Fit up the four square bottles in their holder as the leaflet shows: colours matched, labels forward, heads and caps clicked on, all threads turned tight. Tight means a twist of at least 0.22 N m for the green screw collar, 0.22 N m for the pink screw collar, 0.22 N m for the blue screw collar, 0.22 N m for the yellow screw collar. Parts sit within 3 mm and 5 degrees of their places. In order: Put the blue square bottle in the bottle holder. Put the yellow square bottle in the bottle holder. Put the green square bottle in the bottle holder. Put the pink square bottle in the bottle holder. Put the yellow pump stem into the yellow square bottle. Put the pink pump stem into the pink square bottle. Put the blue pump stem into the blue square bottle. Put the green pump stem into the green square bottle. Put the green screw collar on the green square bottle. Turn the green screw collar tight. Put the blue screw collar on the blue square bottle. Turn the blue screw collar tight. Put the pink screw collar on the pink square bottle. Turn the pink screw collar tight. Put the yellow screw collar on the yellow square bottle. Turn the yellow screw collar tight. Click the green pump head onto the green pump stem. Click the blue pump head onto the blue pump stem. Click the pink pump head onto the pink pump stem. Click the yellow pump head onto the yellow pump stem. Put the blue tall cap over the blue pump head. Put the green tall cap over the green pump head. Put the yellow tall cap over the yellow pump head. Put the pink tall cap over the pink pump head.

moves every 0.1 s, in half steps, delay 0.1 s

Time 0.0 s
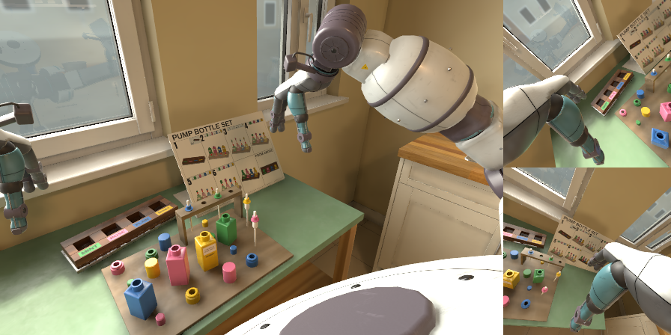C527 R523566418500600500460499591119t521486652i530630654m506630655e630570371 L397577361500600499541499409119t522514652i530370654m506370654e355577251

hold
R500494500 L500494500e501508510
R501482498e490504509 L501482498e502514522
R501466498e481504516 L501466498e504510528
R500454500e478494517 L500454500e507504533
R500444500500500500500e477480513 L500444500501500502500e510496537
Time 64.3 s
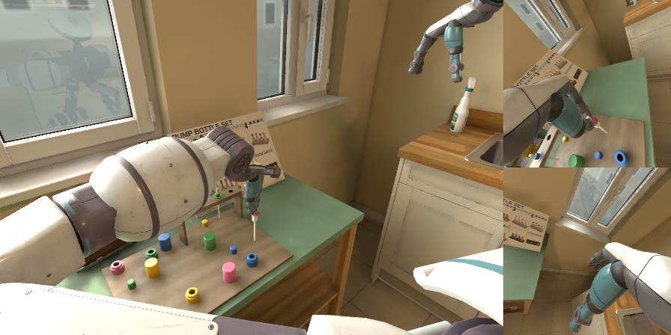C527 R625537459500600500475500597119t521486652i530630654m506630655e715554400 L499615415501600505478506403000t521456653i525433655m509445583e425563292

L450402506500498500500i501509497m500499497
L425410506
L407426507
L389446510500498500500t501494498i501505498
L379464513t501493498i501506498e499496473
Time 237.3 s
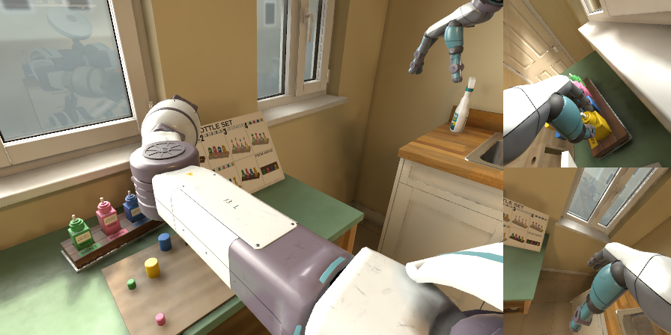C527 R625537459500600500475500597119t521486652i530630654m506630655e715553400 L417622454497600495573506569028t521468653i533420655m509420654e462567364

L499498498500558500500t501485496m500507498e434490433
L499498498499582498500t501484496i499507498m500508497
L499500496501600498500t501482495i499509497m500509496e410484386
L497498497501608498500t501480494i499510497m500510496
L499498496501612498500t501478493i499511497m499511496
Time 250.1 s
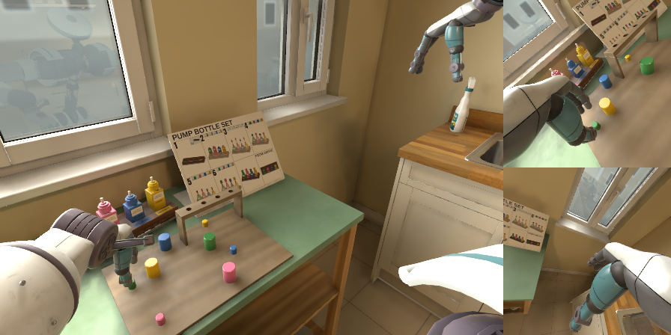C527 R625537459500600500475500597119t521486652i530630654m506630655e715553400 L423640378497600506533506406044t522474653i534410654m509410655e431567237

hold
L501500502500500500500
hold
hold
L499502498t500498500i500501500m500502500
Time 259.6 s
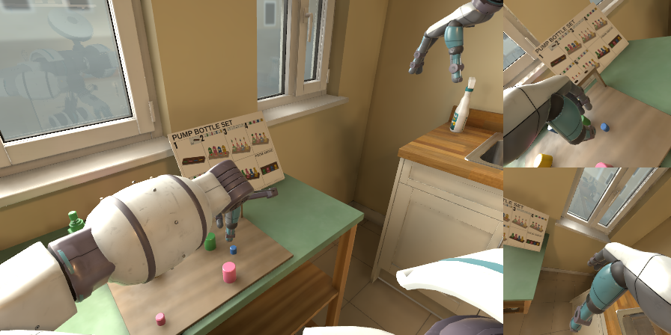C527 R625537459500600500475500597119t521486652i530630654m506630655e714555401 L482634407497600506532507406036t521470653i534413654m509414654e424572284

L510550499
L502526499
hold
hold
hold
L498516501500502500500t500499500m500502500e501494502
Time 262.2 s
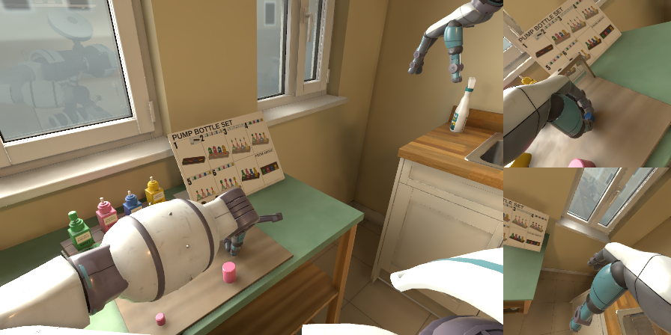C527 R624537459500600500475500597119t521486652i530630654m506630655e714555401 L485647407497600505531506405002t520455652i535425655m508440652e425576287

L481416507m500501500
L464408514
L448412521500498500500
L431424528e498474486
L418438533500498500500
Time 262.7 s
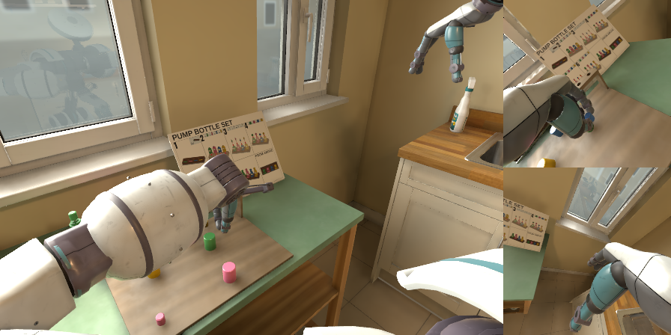C527 R625537459500600500475500597119t521486652i530630654m506630655e714555401 L478627410497600506531506405001t520455652i535425655m508440652e424571284

L408452536500496500500
L404466537
L401478538
L399482541500498500500
L399484541500496500500t505485495i496516494m501500500
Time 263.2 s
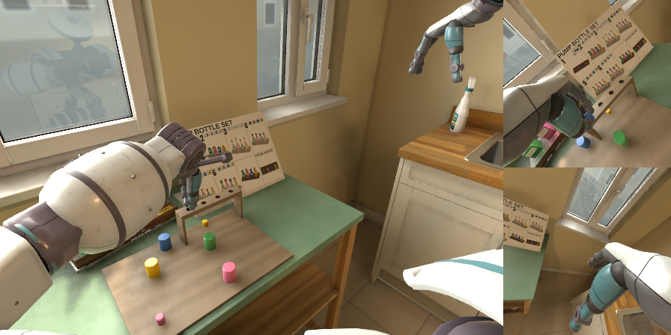C527 R625537459500600500475500597119t521486652i530630654m506630655e714555401 L454616419497600505533506406001t520454652i535425655m508441652e424568282

L399486541501496502500e501490518
L399488539502496501500
L399486539502496501500t505484495i497515495m500499501
L399490539
L399492541501498502500
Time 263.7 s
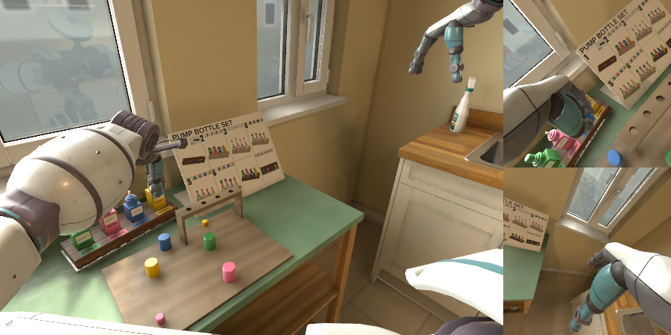C527 R625537459500600500475500597119t521486652i530630654m506630655e714555401 L428612429498600505536505407002t521455652i534425655m509441652e424567287

L407496538501496502500i497517494
L418502533
L442510524
L464518514
L485514506
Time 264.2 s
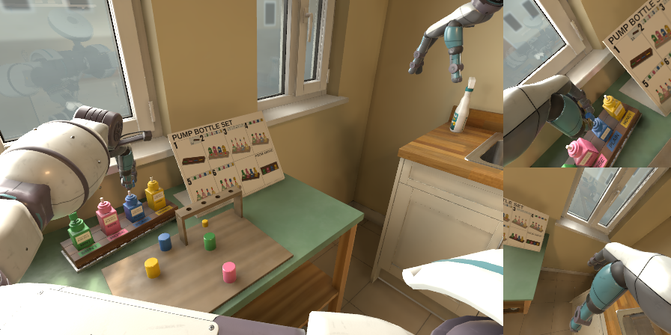C527 R625537459500600500475500597119t521486652i530630654m506630655e714555401 L405612438498600504538505407002t520455652i535425655m508441652e426568297

L496506501
hold
Li496517494m500498501
hold
hold
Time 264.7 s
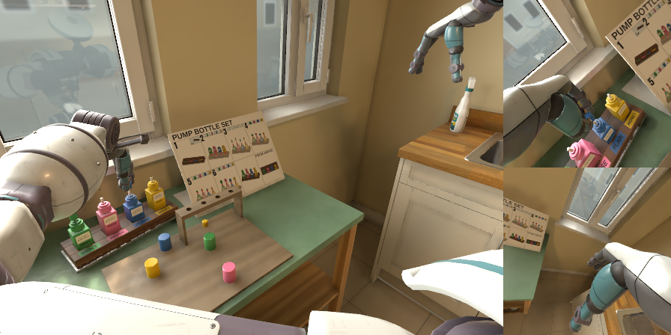C527 R625537459500600500475500597119t521486652i530630654m506630655e714555401 L403614439497600505538506408002t520455652i535425655m508441652e426568297

L499506496501500502500
L498510492e499498488
L498514494501500502500e498496494
L499512498
L500516500
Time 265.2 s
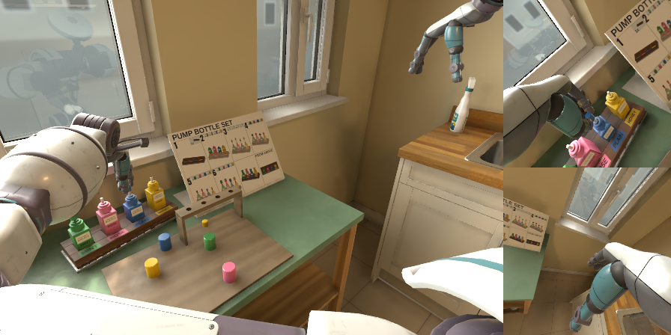C527 R625537459500600500475500597119t521486652i530630654m506630655e714554401 L403615438496600505538507408002t520455652i534425655m508440652e426568296

L500514500
L500518500i497516494m501497502
L499520498
L498522501
L498526501
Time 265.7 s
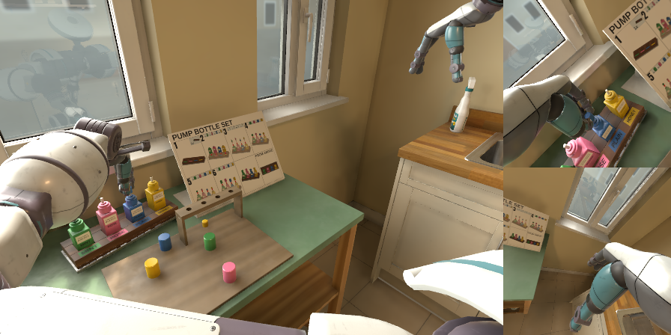C527 R625537459500600500475500597119t521486652i530630654m506630655e714555401 L403617438496600506538507408002t520455652i535425655m509440652e426569296

hold
hold
L500508500
L500500500
L500494500
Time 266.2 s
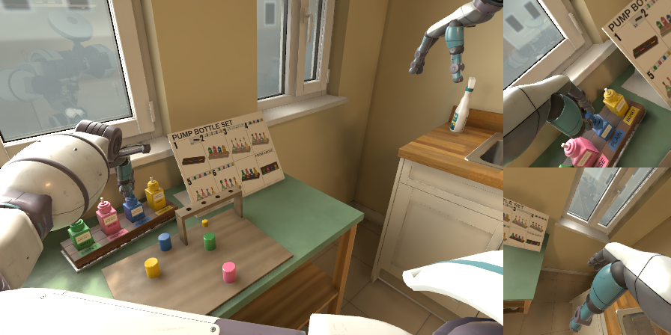C527 R625537459500600500475500597119t521486652i530630654m506630655e714555401 L403619438496600506538507408002t521455652i535425655m509440653e426569296

L498490501
L500490500
hold
hold
L500498500
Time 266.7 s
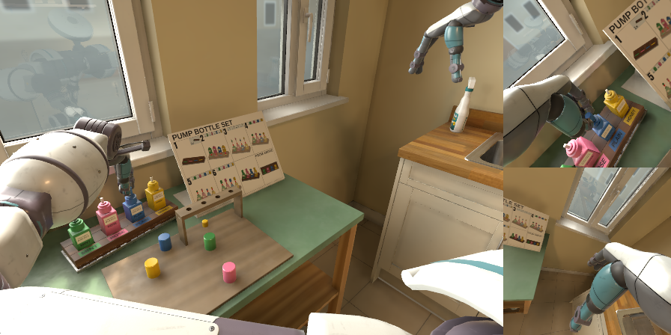C527 R625537459500600500475500597119t521486652i530630654m506630655e714555401 L403617438496600505538507408002t521455652i535425655m509440653e426569296

Lt506485495m500497502
hold
L500500500t504488497i497512496m500498501
L500504500t501496499i499504499m500499500
L500508500500502500500t499500500i500499500m500500499
Lt500501500m500499500
L500502500500502500500
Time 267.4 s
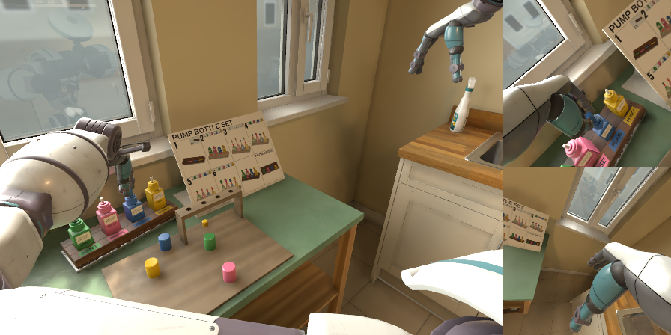C527 R625537459500600500475500597119t521486652i530630654m506630655e714555401 L403618438496600505537506407004t520456653i535423656m508439653e426569296

Lt500501499i500500499m500498500
Lt500503499i500498499m501496500
L502496499t501507500i499494499m501488501
L500488500t501510501i499491500m501479501
L500474500500498500500t501511501i499490500m500477501
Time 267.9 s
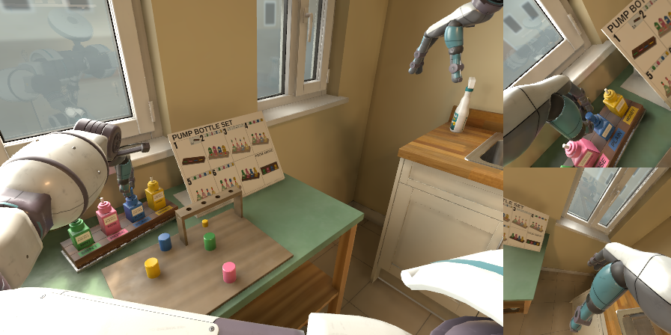C527 R625537459500600500475500597119t521486652i530630654m506630655e714555401 L403618438496600505536507407016t521461652i534418654m509431653e426569296

L503462495500496500500t500508501m500486501
L516462469i500499500m500495501
L531472439500498500500t500501500i500502500e492490440
L544498411500498500500i500503500e491496407
L552520396499498498500e493504394
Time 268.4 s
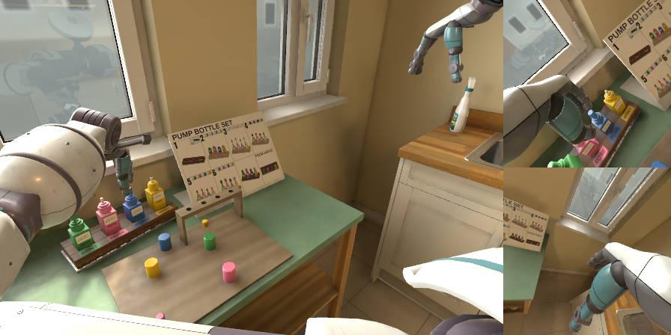C527 R625537460500600500475500597119t521486652i530630654m506630655e714555401 L408610430495600506538507408037t521470653i534412655m509413655e425567290

L556540389499496498500e497506391
L557544391
L559544392498498499500
L559544390497498497500
L558544388499498496500
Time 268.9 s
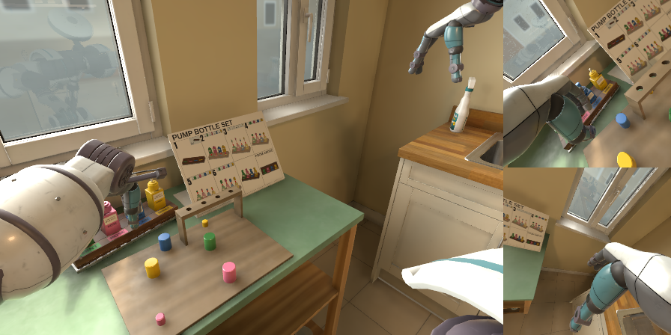C527 R625537459500600500475500597119t521486652i530630654m506630655e714555401 L422619402495600506541508409036t521470653i534414655m509413655e425569262

L556542389499498496500
L558542388498496499500
L559544390e531498402
L557544393497498497500e536500399
L555544398499498496500e540500406
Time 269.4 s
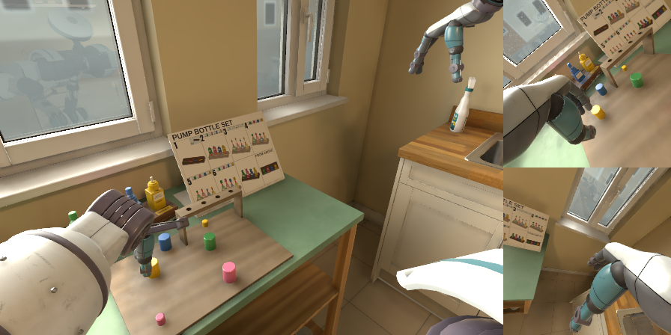C527 R625537459500600500475500597119t521486652i530630654m506630655e714555401 L438630373495600506544507410036t521470653i534414655m509413655e432568235

L547542408
L538542427499498498500
L524542454
L512536476
L504522493498500499500
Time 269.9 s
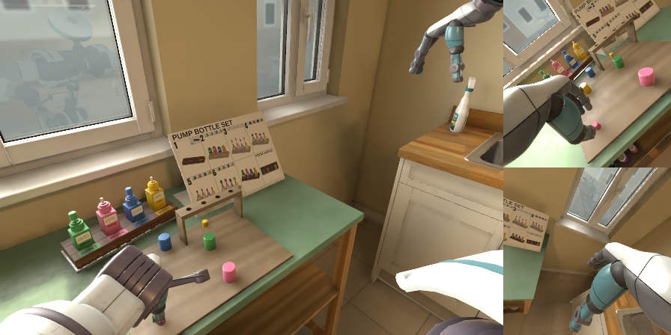C527 R625537459500600500475500597119t521486652i530630654m506630655e714555401 L448640354496600506545507411036t521470653i534414655m509413655e441567216

hold
L500502500
hold
hold
hold
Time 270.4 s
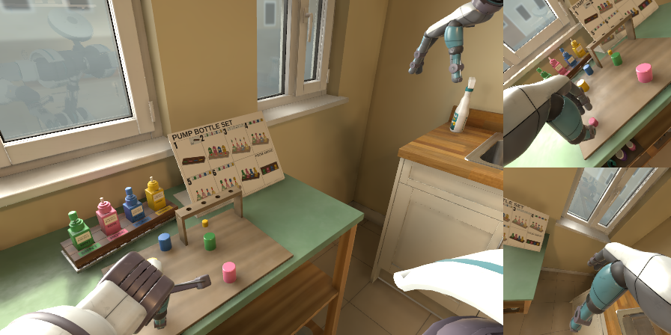C527 R625537459500600500475500597119t521486652i530630654m506630655e714555401 L448642354496600505545506411036t521470653i534414655m509413655e441566215

L500516500t500497500i500503500m500504500
L500530500t500496500i500505500m500505500
L500534500t500496500i500505500m500505500e496508507
L501528502t500496500i500505500m500505500
L500516500t500496500i500505500m500505500
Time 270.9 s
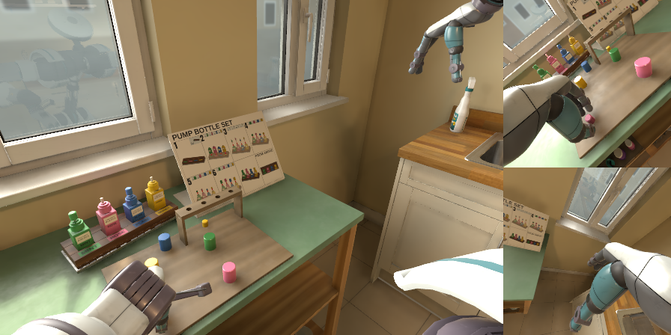C527 R625537459500600500475500597119t521486652i530630654m506630655e714555401 L448648354496600505545506411027t521466653i534419655m509419655e440567217

Lt500496500i500505500m500505500
Lt500496500i500505500m500505500
Lt500496500i500505500m500505500
L498504501500500500500t500495500i500505500m500506500
Lt500495500i500505500m500506500
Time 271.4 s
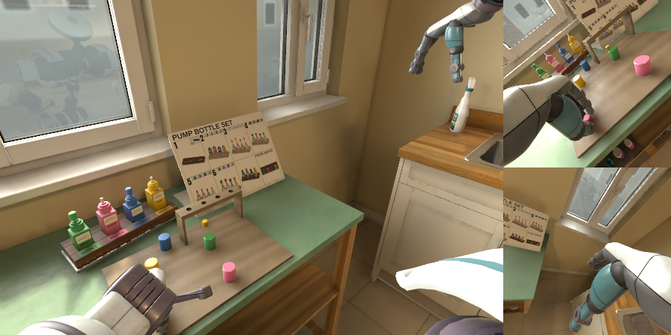C527 R625537459500600500475500597119t521486652i530630654m506630655e714555401 L448649354497600505545506411015t521462653i534427655m509427655e440567217

Lt500494500i500506500m500506500
Lt500497499i500501499m500501499
L498506501t501490497i499503498m499503497
Lt502483494i498506497m499506496
Lt502479493i498509497m499509496
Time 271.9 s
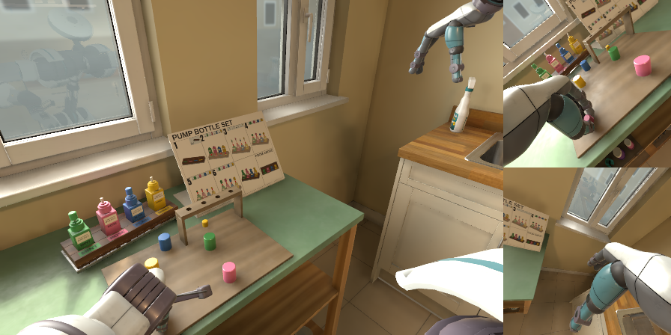C527 R625537459500600500475500597119t521486652i530630654m506630655e714555401 L448649354497600505545506411010t521460653i534429654m509431654e440567217

Lt502481494m499508497
L500500500
L499494502i498510496
L495482505m500506497
L491470511
